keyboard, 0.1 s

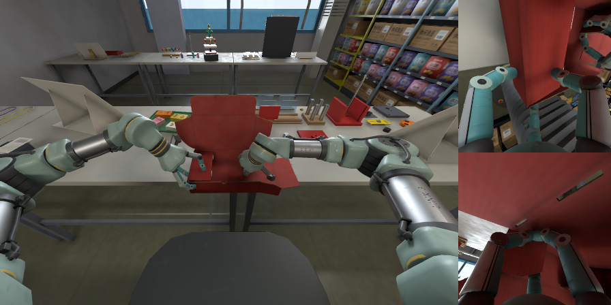R 73 493 446, -14 87 48, -96 0 -27, 0, tips 0 -8 143, 3 1 143, -10 5 145. L -126 440 355, 50 87 4, 74 -45 50, 65, tips 0 39 147, 34 -21 147, -37 -22 147. Base. Head 0 42. Camera 508, 0 68 74, 100 0 0

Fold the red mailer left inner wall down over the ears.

R> z34 L> d2 f2 j5 x15
